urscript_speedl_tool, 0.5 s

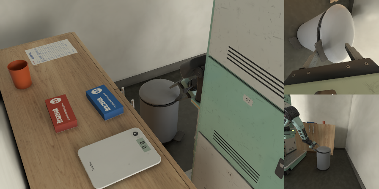R 182 1199 1487, -63 69 36, -60 -73 34, 84. Camera 1589, -1 63 78, 100 2 0

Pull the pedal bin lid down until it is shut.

speedl(in_tool([-0.001, -0.015, 0.013, -0.05, 0.00, 0.00]), a=5)
rq_move(61)
